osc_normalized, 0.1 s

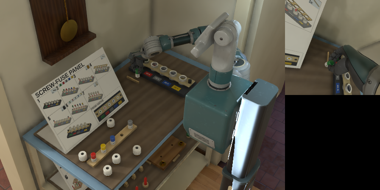R 571 -204 147, 0 1 -100, 95 -33 -1, 14, tips 15 31 124, 24 60 125, 6 60 125, -10 42 56, -22 42 51. Base. Camera -354 931 1309, 46 -58 -67, -79 -62 0

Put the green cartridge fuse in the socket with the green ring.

[0.068, -0.137, 0.005, 0.002, 0.003, -0.038, 1.00, 0.000, 0.000, 0.000, 0.000, 0.000, 0.000, 0.000, 0.000, 0.000, 0.000, 0.000, 0.000, 0.000, 0.000, 0.000, 0.000, 0.000, 0.000]
